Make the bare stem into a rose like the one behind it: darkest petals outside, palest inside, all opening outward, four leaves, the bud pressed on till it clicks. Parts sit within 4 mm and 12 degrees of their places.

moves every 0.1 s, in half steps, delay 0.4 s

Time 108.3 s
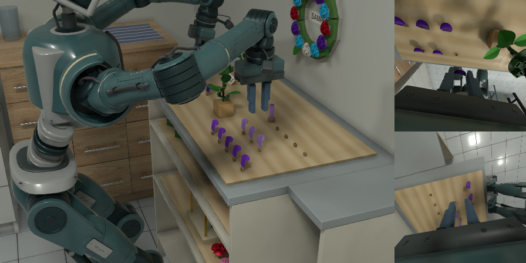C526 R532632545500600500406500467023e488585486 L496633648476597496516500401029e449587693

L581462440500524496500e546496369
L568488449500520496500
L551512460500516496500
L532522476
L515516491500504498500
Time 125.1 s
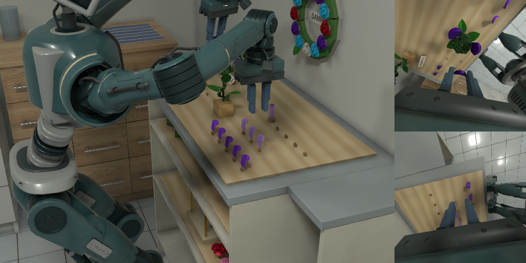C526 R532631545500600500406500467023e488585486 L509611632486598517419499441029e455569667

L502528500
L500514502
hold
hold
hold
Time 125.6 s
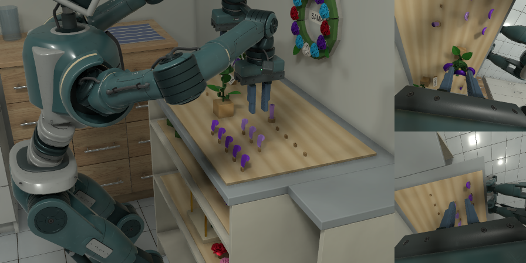C526 R532632545500600500406500467023e488585486 L518618619493598519405499468029e462575652

L498514498502500500500
L498526498506500498500
L498530498e500502500
L498522500
L500514500
L500508500
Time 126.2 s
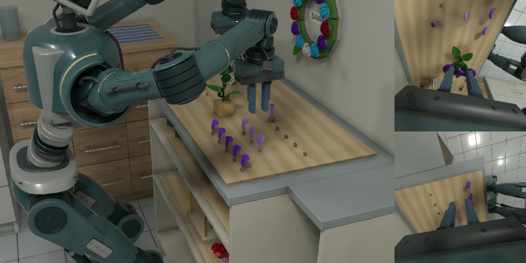C526 R532632545500600500406500467023e488585486 L518620619493598519406500467029e462576654

L500504500
hold
hold
L500502500500500500512
hold
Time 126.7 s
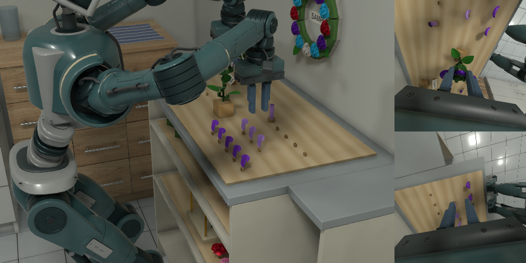C526 R532632545500600500406500467023e488585486 L518625619494598521405501467029e463577654

hold
hold
hold
hold
L502486498500498502500
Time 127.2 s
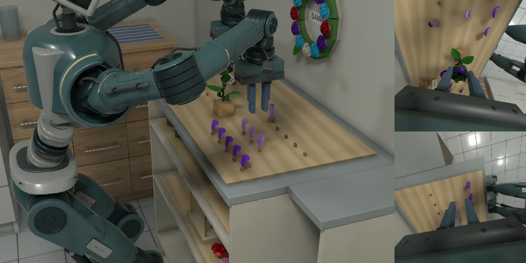C526 R532631545500600500406500467023e488585486 L518625619494598521406501467040e463577654

L500466502500494502500
L492448523500482500500
L484442553500468500505
L477464587500456500500e473476560
L472494606502448500500e469484584
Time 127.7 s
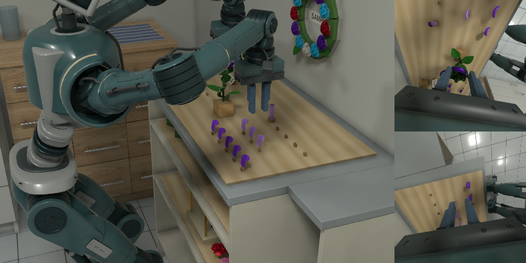C526 R532632545500600500406500467023e488585486 L518624619493597521406501467041e463577653

L467522616502440502500e467498596
L467538612500436502500e469508592
L470550608500434502500e465516588
L472556604502434502500e466522580
L472564598502434502500e466526574
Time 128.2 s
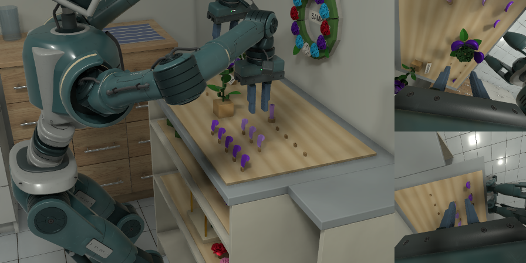C526 R532631545500600500406500467023e488585486 L513615635487597519420501440046e457572664

L475570592500434502500e467530568
L477580587500436502500e469534562
L478588581500438502500e472540556
L483594569500442502500e476542548
L486596553500450502500e483544539
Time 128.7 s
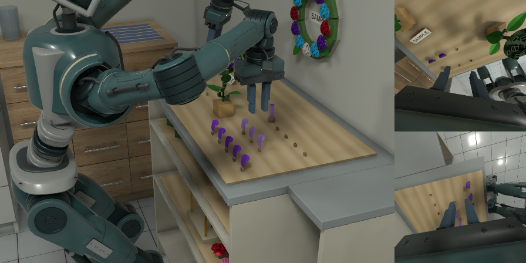C526 R532632545500600500406500467023e488585486 L505628663477597508468500405046e448576687

L491582533500464502500e492538525
L497564516500476500500e497528514
L500536506500486500500
L500514502
L500502500
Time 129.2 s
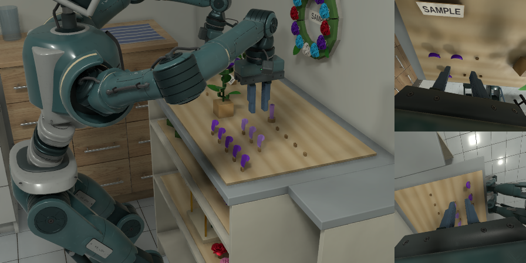C526 R532631545500600500406500467023e488585486 L500651682474596494521500402046e441587701

hold
hold
L500500500
L500502500
L500512500
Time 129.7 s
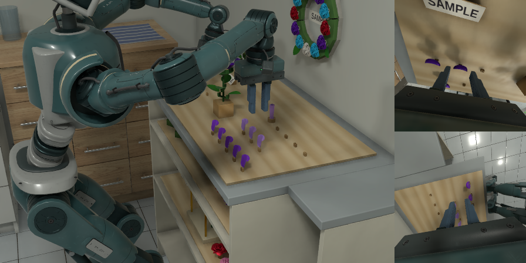C526 R532632545500600500406500467023e488585486 L499660685475596491533500406046e441591702

L500522500498500500500
L500522500
L502512500
hold
L500500500
L500500500500500500481
hold
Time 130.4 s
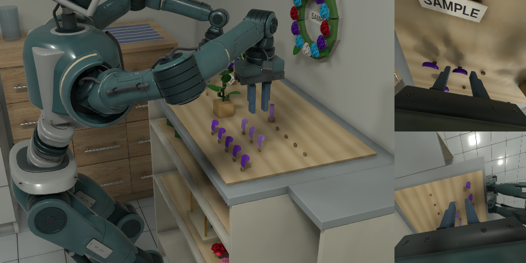C526 R532632545500600500406500467023e488585486 L499664685475596490533499406046e441593703

hold
hold
hold
hold
hold
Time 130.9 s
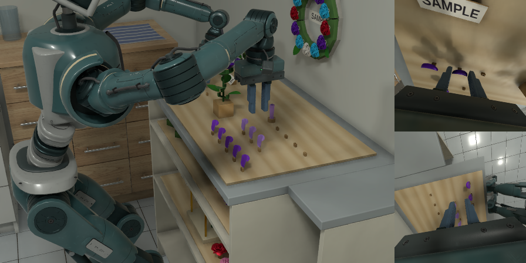C526 R532632545500600500406500467023e488585486 L499664685475596490533499406037e442593703

L500494500500500500497
L500490500
L500484500
L500478500
L500464500
L500452500500498500500
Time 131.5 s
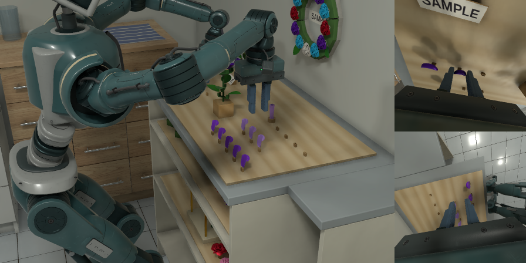C526 R532632545500600500406500467023e488585486 L499663684475596490533499406029e441592703

L500436496500488500500e490468493
L503426486500472500500e489462491
L509410467502452498500e487454487
L512402449504434498500e487450483
L517404431504422496500e488446475
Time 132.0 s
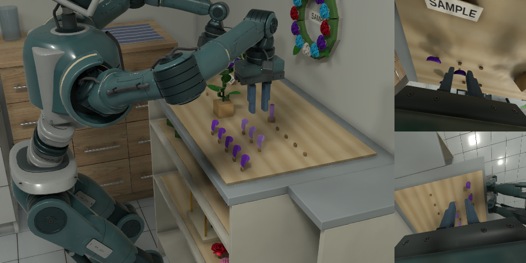C526 R532632545500600500406500467023e488585486 L500656684475596490533499406029e440590703

L520412417504414496500e490444469
L523420409504408498500e496454468
L525426406504408498500e503458464
L526436400504412500500e510460455
L526448396504418500500e516464449
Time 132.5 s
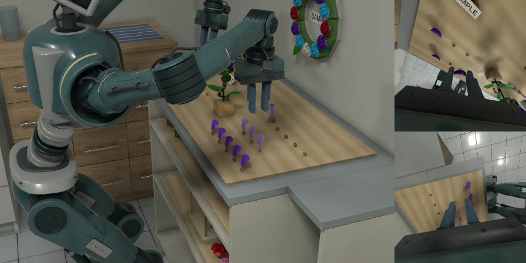C526 R532632545500600500406500467023e488585486 L502633674484597483572500431029e437578699

L524472402504428500500
L521494413502442500500
L512520447502464500500
L506532480500482500500
L502528498
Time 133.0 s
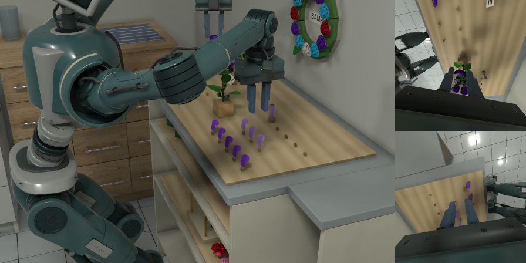C526 R532631545500600500406500467023e488585486 L509615649501598481600500503029e439566687

L500514502
L500504500500500500500
hold
hold
hold
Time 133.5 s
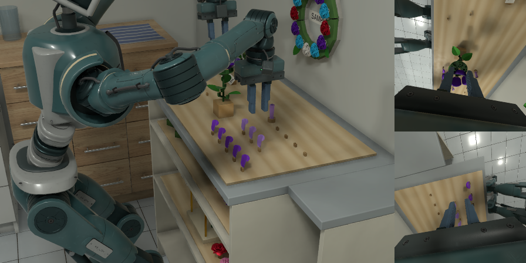C526 R532632545500600500406500467023e488585486 L512618637506598483595500533029e442564681

L500514500
L500526498498498498500
L500528500
L500520500
L500514500
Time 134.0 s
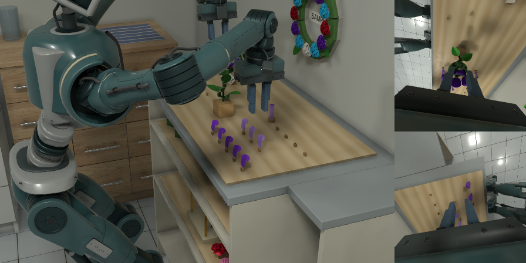C526 R532632545500600500406500467023e488585486 L512620637506598483595500533029e442564681

L500508500e500498498
L500504500e498496496
hold
hold
hold
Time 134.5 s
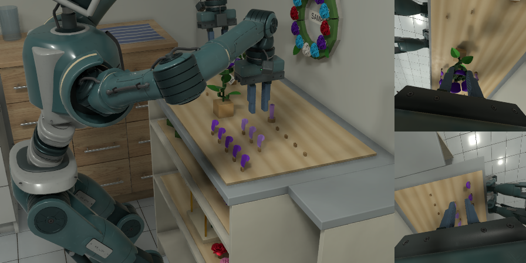C526 R532632545500600500406500467023e488585486 L512625637507598483594499534029e442566683

L500504500
L500508500500500500512
hold
hold
hold
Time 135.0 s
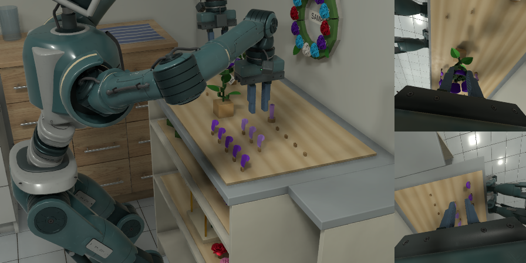C526 R532632545500600500406500467023e488585486 L512625637507598483594499534029e442565682

hold
hold
L498480504500504500500
L491464513500510500505
L471468540498528500500
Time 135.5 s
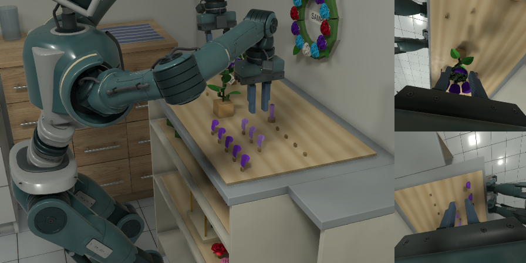C526 R532632545500600500406500467023e488585486 L512626637507598483594499534041e442566683

L450490570498546500500e457516561
L435518593496564500500e450532578
L428540597496578502500e450546580
L428560597496586502500e456558575
L433568593496590502500e459558563
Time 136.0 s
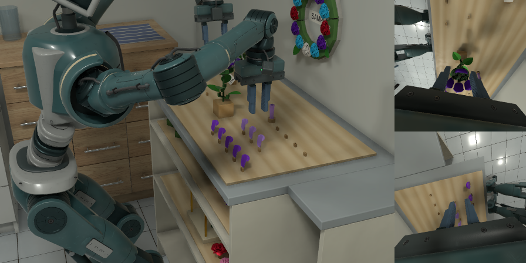C526 R532632545500600500406500467023e488585486 L508621642504598481598499520046e440565686

L435576591498590504500e464558553
L437582587498588504500e469556544
L444590580498584504500e471554536
L450594570500576504500e476548528
L466586550500558502500e489536517
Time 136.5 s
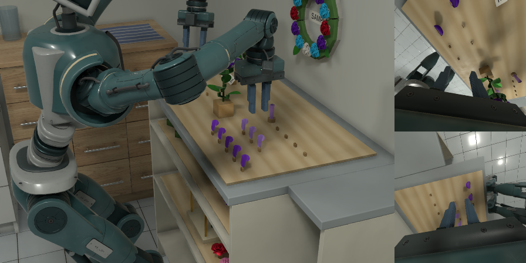C526 R532632545500600500406500467023e488585486 L490634667489597479586499449046e427577705

L482568529500538502500e497528510
L493540512500520502500
L498516504500508500500
L500504500
hold
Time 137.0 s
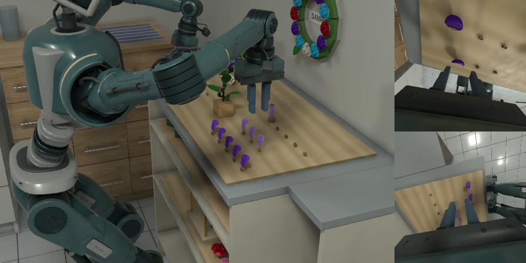C526 R532632545500600500406500467023e488585486 L477656685476597489539500408046e420591714

hold
hold
L500514500500500502500
L502526498
L502524500
L500512500
